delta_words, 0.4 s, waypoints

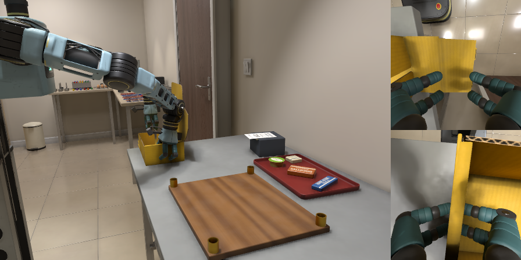R -139 393 1102, -22 97 -10, -39 0 92, 4, tips 19 -10 108, 19 9 108, -19 5 108, -19 -16 106. L -231 348 1443, 2 100 -8, -28 8 96, 40, tips 19 28 112, 19 -28 113, -19 -28 113, -19 28 113. Base. Camera 401, -1 24 97, 100 4 0

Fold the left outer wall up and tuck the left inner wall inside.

R left 1 down 4 near 1 tipaway 0 close 4t500508494i500493498m500496498r500503498 L left 2 down 15 away 11 tipnear 5 tipright 1 close 2t500498498i500502498m500502498r500498498 B500500500
